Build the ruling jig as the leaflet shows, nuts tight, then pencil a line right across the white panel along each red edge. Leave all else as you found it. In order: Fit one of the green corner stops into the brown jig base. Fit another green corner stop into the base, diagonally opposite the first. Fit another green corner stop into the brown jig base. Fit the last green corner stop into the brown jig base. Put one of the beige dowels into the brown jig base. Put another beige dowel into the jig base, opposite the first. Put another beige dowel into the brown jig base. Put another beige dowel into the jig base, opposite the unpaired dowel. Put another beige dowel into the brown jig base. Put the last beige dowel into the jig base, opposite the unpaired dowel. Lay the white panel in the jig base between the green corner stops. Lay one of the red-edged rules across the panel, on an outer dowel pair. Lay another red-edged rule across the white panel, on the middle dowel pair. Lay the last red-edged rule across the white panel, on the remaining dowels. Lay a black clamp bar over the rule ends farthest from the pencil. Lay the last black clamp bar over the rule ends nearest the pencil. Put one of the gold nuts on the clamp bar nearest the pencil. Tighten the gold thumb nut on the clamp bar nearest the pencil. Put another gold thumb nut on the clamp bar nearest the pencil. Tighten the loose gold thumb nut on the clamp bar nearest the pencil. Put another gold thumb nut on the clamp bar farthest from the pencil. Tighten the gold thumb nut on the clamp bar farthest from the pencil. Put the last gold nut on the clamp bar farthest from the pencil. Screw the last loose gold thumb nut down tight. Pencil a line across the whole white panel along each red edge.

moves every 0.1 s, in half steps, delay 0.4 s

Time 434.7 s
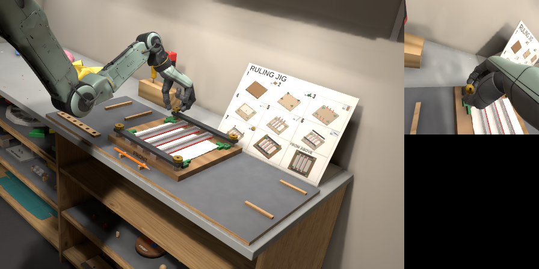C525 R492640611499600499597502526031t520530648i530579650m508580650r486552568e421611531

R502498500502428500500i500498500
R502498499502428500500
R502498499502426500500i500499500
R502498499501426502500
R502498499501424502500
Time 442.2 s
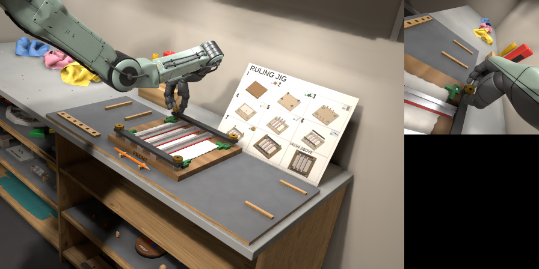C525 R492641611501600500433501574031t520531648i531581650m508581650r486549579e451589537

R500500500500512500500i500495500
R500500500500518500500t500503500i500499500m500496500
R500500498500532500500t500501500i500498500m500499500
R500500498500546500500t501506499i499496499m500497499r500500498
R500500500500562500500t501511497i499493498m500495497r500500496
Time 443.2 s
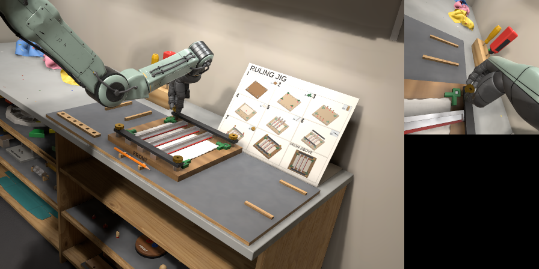C525 R492641611499600498473502596022t520535648i531576650m508577650r486549577e444600530

R498500500500572498500
R498500500499570498500r500501497
R498500500498570500500
R498500500498572500500r500501497
R500500502498572500500
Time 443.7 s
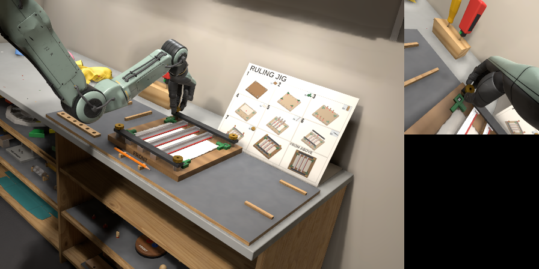C525 R492641611498600499543501590021t519535648i531575650m508576650r486549572e430611524

R500500502498572500500
R498500501498572500500
R498500501498574500500
R500500502498576500500
R500500502498578500500
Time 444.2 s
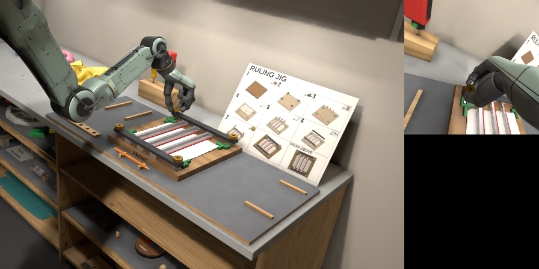C525 R492641611498600501590502543021t520535648i531575650m508576650r486551568e422613527

R500500502498580501500
R500500502498580501500
R500500502498574501500
R500498502498564501500
R500498502498538501500
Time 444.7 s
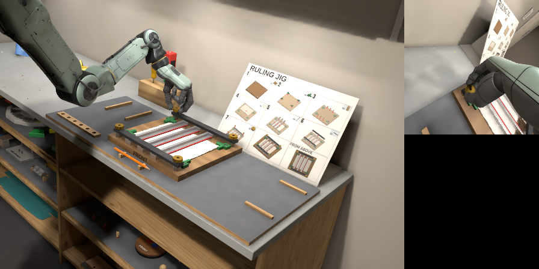C525 R492641611499600502598501480021t520535648i531575650m508576650r486551568e421606539

R500498502498514501500
hold
hold
R500498500500492502500t502509498i499495498m500495498r500501500
R498498500500484502500t501503499i500498499m500498499
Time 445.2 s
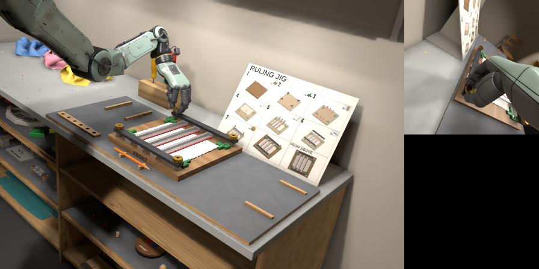C525 R492641612500600502569501427021t519535648i531575650m508576650r486551568e427591554

R498498500500472500500t500499500i500501500m500501500r500499500
R500496500500456500500r500499500
R500494500500440500500t499499500i500501500m500501500
R498496500500428500500t499499500m500501500
R498500500502422500500t499497500i500503500m500503500
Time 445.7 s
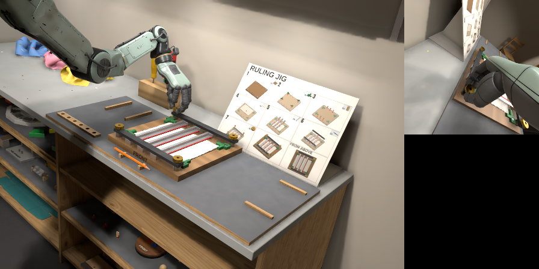C525 R492641612499600501574501433022t520535648i531576650m507576650r486551568e427592553

R500502498502422500500i500503500m500504500
R500502498500424500500t500499500
R499500498500424500500i500502500m500501500r500499505
R500500498502426500500r500499506
R500502498502428500500r500499507
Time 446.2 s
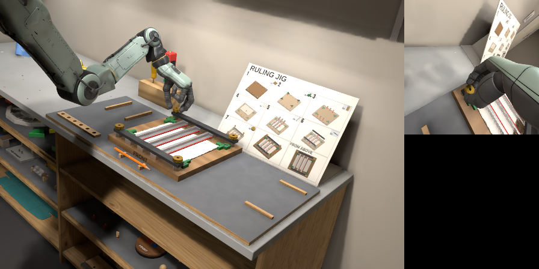C525 R492640612498600501599502490028t519532648i531579650m507580650r486550568e422605540

R500502498502430500500r500499507
R500502498501430502500m501500499
R502502499501430502500r500500504
R502502500501430502500
R502502500500430502500r500500501
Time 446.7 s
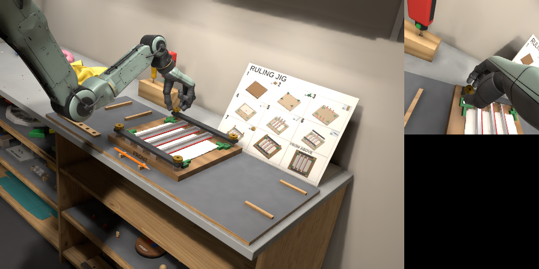C525 R492640611499600499582501557031t519532648i531581650m507582650r486549575e422612527

R500500498500430502500
R500500498501426502500
R502500499501424502500
R502502499499424504500
R500504500499422504500
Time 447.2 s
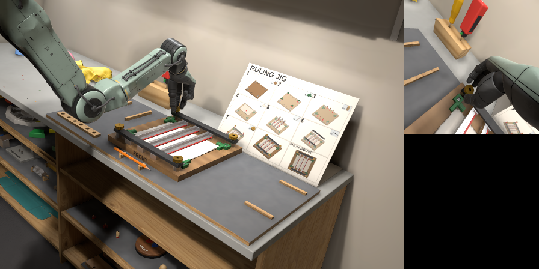C525 R492640611500600498529502596031t519532648i531581650m508582649r486549580e429611524

R502504500500424502500
R500502500500430502500
R499500498500450502500
R498498500500476502500
hold
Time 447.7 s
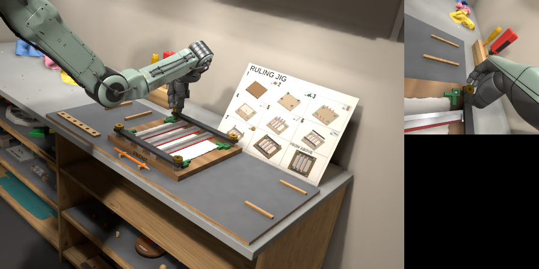C525 R493641611501600499458501591031t519532648i531581650m508582649r486548580e444600530

R500500500
hold
hold
hold
R500500500500504500500t500501500i499497499m500499500
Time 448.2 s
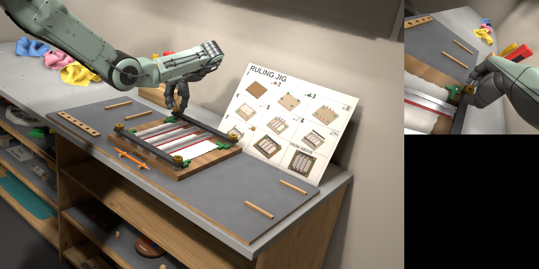C525 R492641611500600499432501574031t519532648i531581650m508582649r486548580e452589537

R500500500498506500500t500504500i499494499m500496500
R500500500498512500500i500495500
R500500500500518498500t500504500i500499500m500496500
R500500498500532498500t501501500m499500500
R500500498500546500500t501506498i499498499m500498499r500500498
R500500500500560500500t502509498i499495499m500496499r500500496
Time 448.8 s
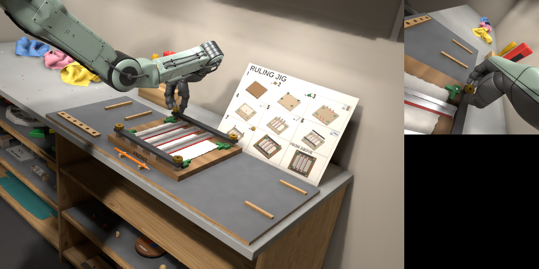C525 R493641611500600499434501575028t519533648i531579650m508580649r486548580e451589537

R500500500500572500500t501511497i499494498m500495498
R498500501502578500500r500500496
R498500501500578498500t501511497i499493498m500495498r500500497
R500500500500574498500i499494499r500500497
R500500502500572498500r500501497
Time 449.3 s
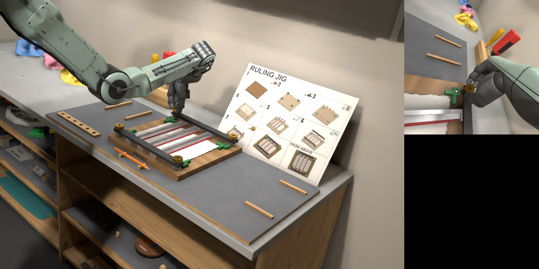C525 R493641611500600498466502594023t519536648i531578650m508578649r486549578e444599531

R500500502500572500500r500501497
R500500502500572500500
R500500502499572498500r500501497
R500500502499570498500
R500500502498570500500
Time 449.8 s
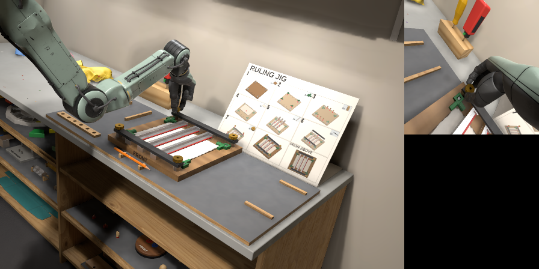C525 R492641611499600499536501593021t519536648i531576650m508577649r486549572e429611524

R500500502498572500500t503511498r500502498
R500500502498574500500
R500500502498574500500
R500500502498576500500
R501500502498578500500
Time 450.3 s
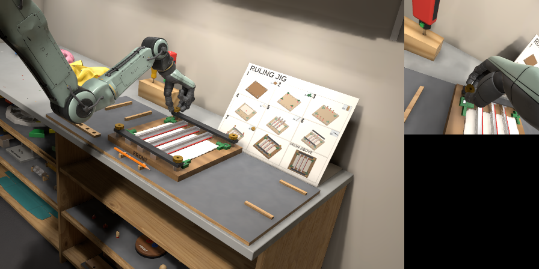C525 R492641611498600500587502550021t518536648i531576650m508577649r486550569e421613527

R501500502498580501500
R501500502498580501500
R501500502498576501500
R500498502498564501500
R500498500498538501500
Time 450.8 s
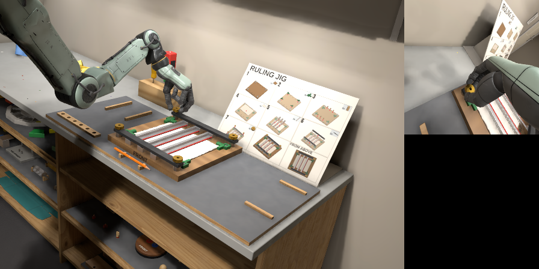C525 R492641611499600502598501480021t519536649i530576650m508577649r486552567e421606540

hold
R500498500498502501500
hold
Rt504508498i500496499m499498500
Rt503506499i500497500
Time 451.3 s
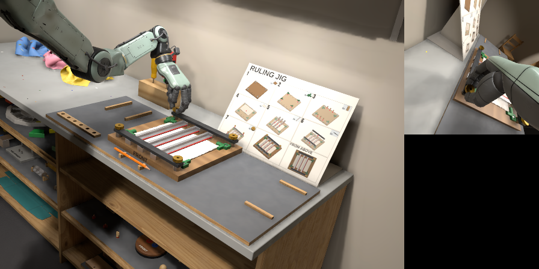C525 R492641612500600502569502428021t518536649i530576650m508577649r486552567e428591554

R500500500500494500500t501502500i500499500m500499500
R500500500500486500500t499500500i499500500m501500500
R500498500500470500500t500499500
R500498500500454500500i500501499m500501499
R500496500500440500500t500499499m500502499
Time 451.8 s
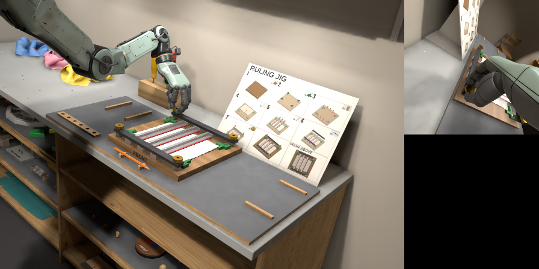C525 R492641612499600501568501427022t519536649i531576650m508577650r486552567e428590555

R500496500500428500500t499498499i500503499m500503499
R499498498500424500500m500503500
R499500498502424500500t500498500i500502500m500501500r500499502
R500502498502424500500i500501501m500500501r500497507
R500502498500424500500r500497508
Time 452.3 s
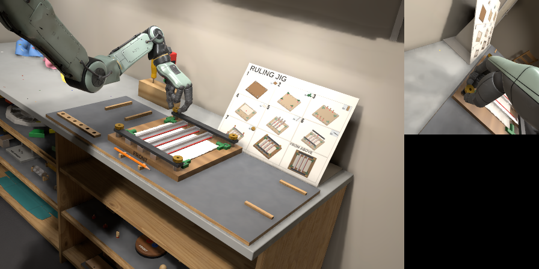C525 R492640612499600501589501455026t519533649i531578649m508579649r486552567e424599547

R500502498500426500500r500498508
R500500498502428500500r500499506
R500500498502428500500
R500502498501430502500r500500502
R500502500501430502500r500500501
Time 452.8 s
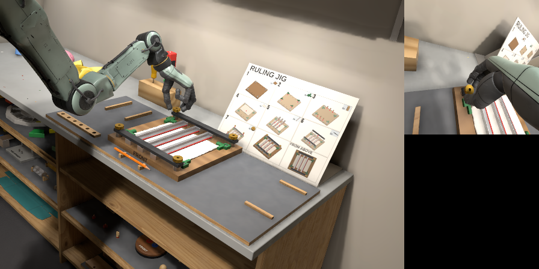C525 R492640611499600499597502526030t519531648i530581650m508581650r486549573e421611532

R502502500501430502500
R502502499501430502500
R500500498501430502500
R500500500500426502500
R502500500499424504500
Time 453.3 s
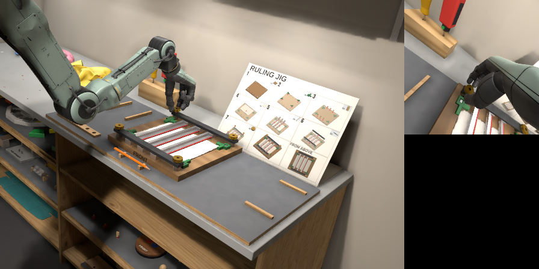C525 R492640611500600498559501581030t519531648i530581650m508581650r487548579e425612524

R502502500499424504500
R500502498500422502500
R500502498500424502500
R500502500499430504500
R500502500499450504500
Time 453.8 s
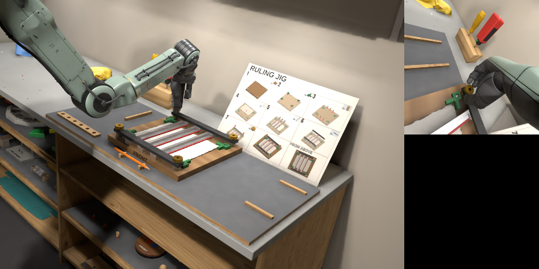C525 R492640611501600498500502600030t519531648i530581650m508581650r487548579e437605527

R500500500500478502500
hold
R498498500500500500500
hold
R500500500500502500500t501503500i500496500m500496500
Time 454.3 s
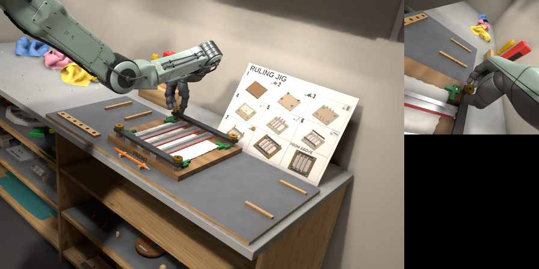C525 R493641611501600499434501575030t519531648i530581650m508581650r487548579e451590536

R500500500500504500500t501504500i500495500m500495500
R500500500500508500500i500495500m500495500
R500500498500514500500t500503501i500499500m500499500
R500500498500526500500t500503499i500498499m500498499
R500500500500540500500t501507498i500496498m499496498r500500497
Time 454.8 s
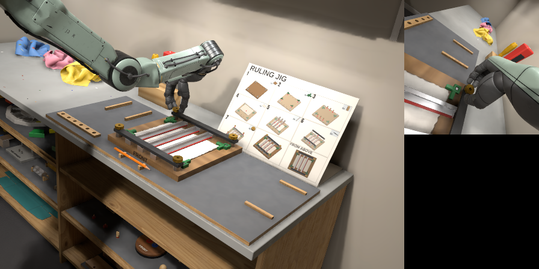C525 R493641611501600499433501574029t519532648i530580650m508580650r487548579e451589537

R498502500500554500500t502511497i499493498m499493497r500500496
R498500500500566500500
R498500500500574500500t502511497r500500497
R498500500500578498500m500494498r500500497
R498500500500578498500r500500497
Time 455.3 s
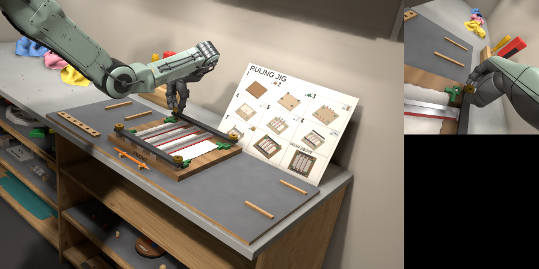C525 R493641611500600499450501586023t519535648i531577650m508577650r487548579e447595533

R498500500500574498500i499493498r500501497
R498500500500572500500r500501497
R498500500500572500500
R498500501499570498500m500493498r500501497
R498500501499570498500
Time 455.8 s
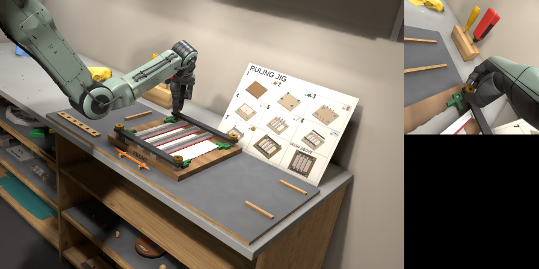C525 R492641611499600499509502600022t519536648i531576650m508577650r487548574e433609525

R500498502498572500500
R500498502498572500500r500502499
R498500501498574500500
R498500501498576500500
R498498501498576500500
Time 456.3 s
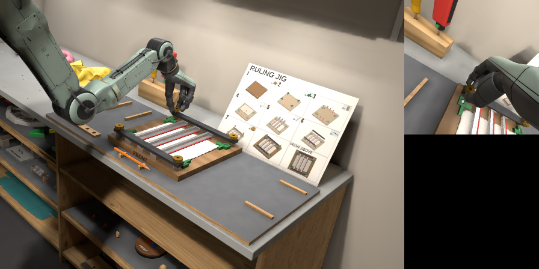C525 R492641611499600500575501566022t519536648i531576650m508576650r486550569e423613525

R500498502498578500500
R500498502498580501500
R500498502498580501500
R500498502496578501500
R500498502496572501500
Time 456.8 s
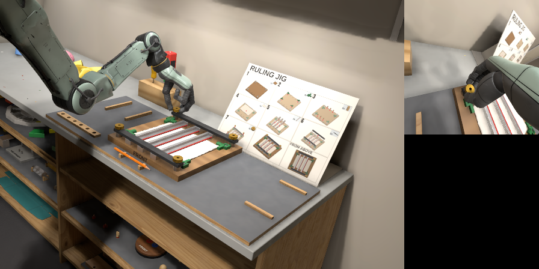C525 R492641611498600501600502509021t520535648i531576650m508576650r486552568e421609535

R500498502498550500500
hold
R498496501500504502500
hold
Rt501511498i499495499m500494498
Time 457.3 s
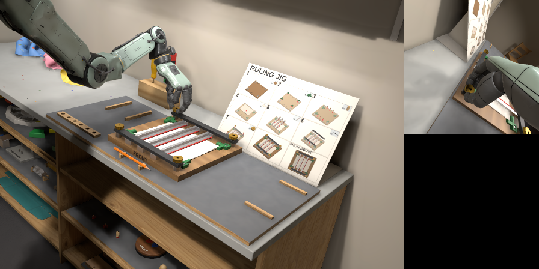C525 R492641611499600501575501434021t519535648i531576650m508576650r486552568e427593552

R500498502500496500500t500505499i500497499m500497499
R500498500500490500500t500499500i500500499m500499500
R498498500500478500500i500501500m500501500
R500496502500462500500t500499500
R500496502500444500500i500501500m500501499
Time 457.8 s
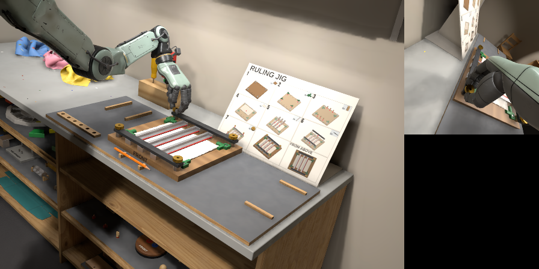C525 R492641612499600501569501427022t519535648i531576650m508576650r486552568e428590555

R498496500500432500500t500498500i500501500m500501500
R499498498500424500500i500502500m500501500
R499500498500422500500t500499500m500501500
R500502498500422500500m500501499
R500502498500424500500
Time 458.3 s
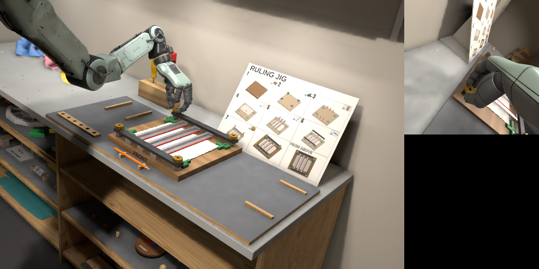C525 R492640612499600501587501450025t519534648i531578650m508579650r486552568e424598548

R500502498502426500500
R500502498502428500500i500501500m500501500r500498505
R500502498502430500500t500499500r500499506
R500502498501430502500r500499506
R500502498501428502500r500499506
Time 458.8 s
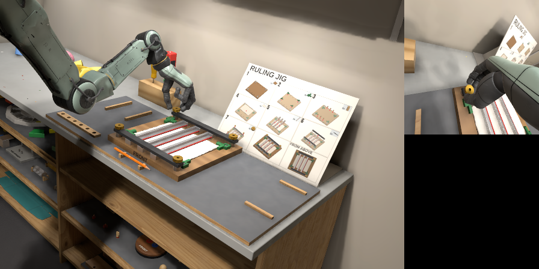C525 R492640612499600499598502521028t519532648i531580650m508580650r486552568e421610533

R502500499501428502500r500498505
R502500499500428502500r500498504
R502500499500428502500
R502502499501428502500r500500501
R502502499501426502500r500500501
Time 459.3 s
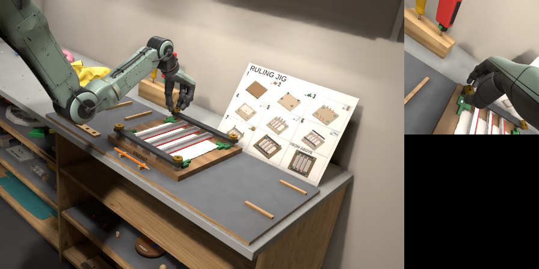C525 R492640611500600499562501578030t519532648i531580650m508581650r487550575e425613524

R500502498500424502500
R500502500499422504500
R502502500499422504500
R502502500500428502500
R500502498500442502500
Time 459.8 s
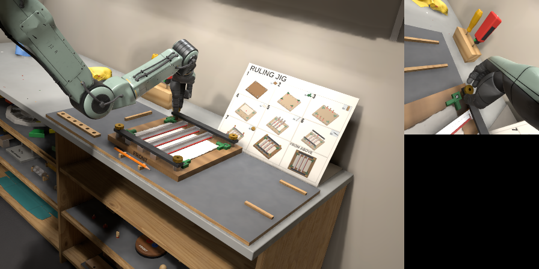C525 R492640611501600499498501600030t519531648i531580650m508581650r487548579e436607526

R499500498500468502500
hold
hold
hold
R500500502498504500500t500501500i500498500m500498500
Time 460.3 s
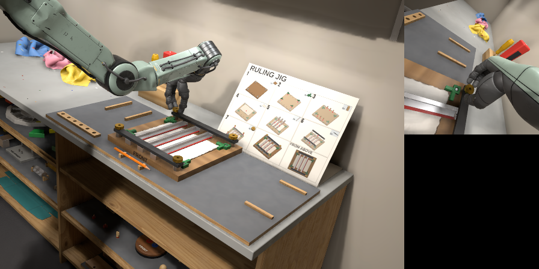C525 R493641611501600499436501576030t519531648i531581650m508581650r487548580e450591536

R500502502498506500500t500504500i500495500m500496500
R500500500500512500500m500496500
R500500500502518500500i500496500m500496500
R500500500500532500500t501501500i499499500m500499500
R500500500500546500500t501506499i499497499m500498499r500500498
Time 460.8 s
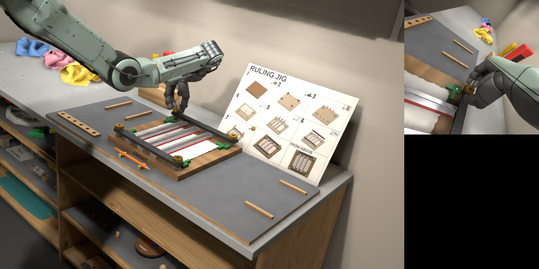C525 R493641611501600499433501574030t519532648i531580650m508581650r487548580e451589537

R500500500500562500500t502511497i499495498m500496498r500500496
R500500498500572500500t502512497m500495498
R498500500500576498500t502512497i499493498m500494498r500500496
R498500500500578498500r500500497
R498500500500576500500r500500497
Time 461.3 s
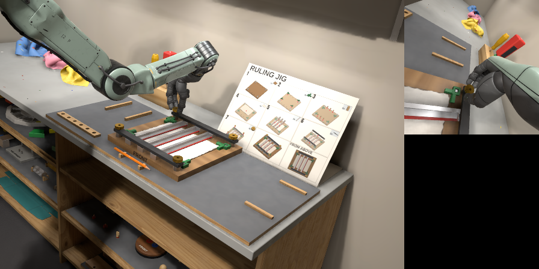C525 R492641611500600498454501589024t519534649i531577650m508577650r487548579e446596532

R498500501500574500500r500501497
R498500501500572498500
R498500500499570498500r500501497
R498500501498570500500
R498500501498570500500r500501497
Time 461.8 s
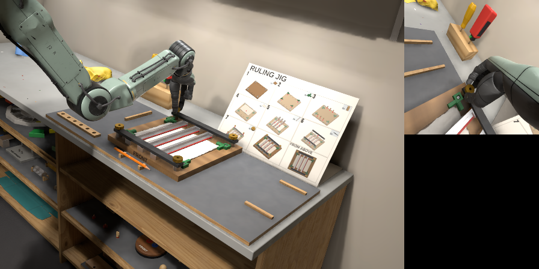C525 R492641611499600499516501599022t519535648i531576650m508577650r487548574e432610524

R498500501498572500500
R500500502498574500500
R500498502498574500500r500502499
R498498501498576500500
R500500502498578500500
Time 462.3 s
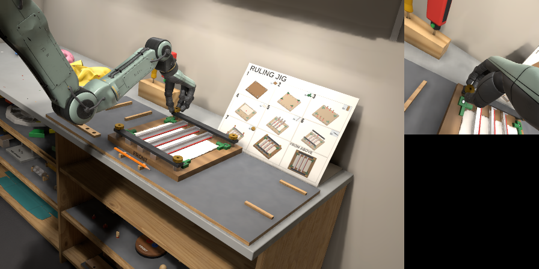C525 R492641611498600500575502566022t519535648i531576650m508577650r487550570e422613525

R500498502498580500500
R500498502496580501500
R500498502496580501500
R500498502498574501500
R500498502498562501500
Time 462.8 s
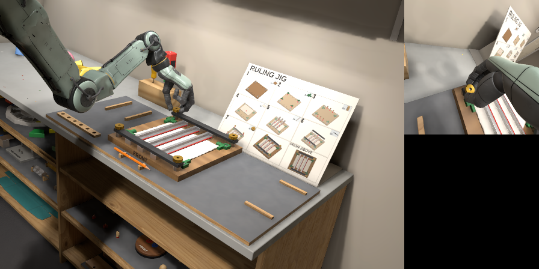C525 R492641611498600502600502494022t519535648i531576650m508577650r487552567e421608537

R498498500498536501500
hold
hold
hold
R500498502500494500500t501505499i499497499m500497499
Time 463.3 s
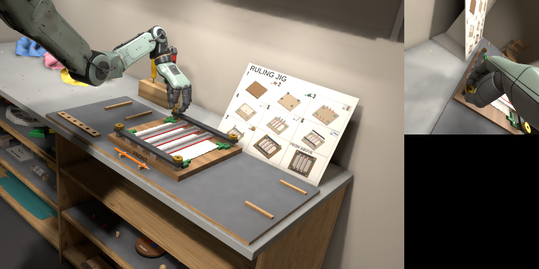C525 R492641612500600502576502434022t519535648i531576650m508577650r487552567e427592553

R500498502500486500500t499500500i499500500m500501500
R498496500500470500500t500499500i500501500
R498496500500454500500t500499500
R498496500500440500500t500499500i500501500m500501500
R500496500500428500500t500498500i500501500m500502500
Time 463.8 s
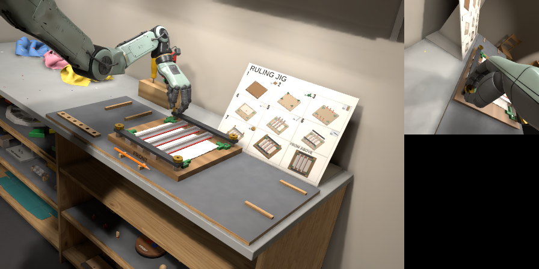C525 R492641612499600501569501428022t519535648i531576650m508577650r487552567e428591554

R500498500500424500500i500502500
R500502498500422500500
R501502496502424500500i500502500m500501500r500498504
R499500498502426500500r500497508
R500500498502426500500t501499500r500497508
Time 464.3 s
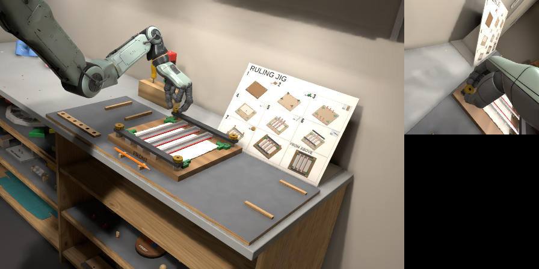C525 R492640612499600500595501468027t519533648i531579650m508580650r487552567e423602544

R500502498502428500500r500499507
R500502498502430500500r500499505
R500502498500430502500
R502502499500428502500
R502500500501428502500
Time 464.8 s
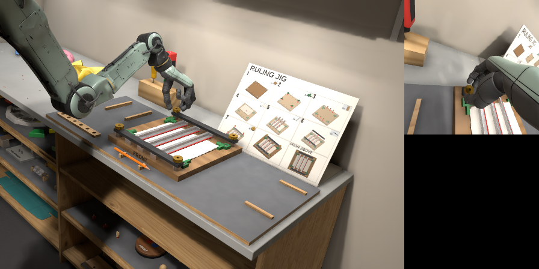C525 R492640611499600499592501539030t519532648i531581650m508581650r487549574e421612529

R502500499501428502500
R502502499501428502500
R502502500501428502500
R500500500499426504500
R500500498499422504500
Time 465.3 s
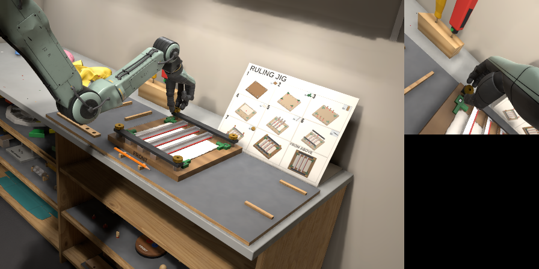C525 R492640611500600498547502589031t520531648i531581650m508581650r487548579e427612524

R502502499500420502500
R502504499500424502500
R500504500500432502500
R500500500500452502500
R498498500500478502500
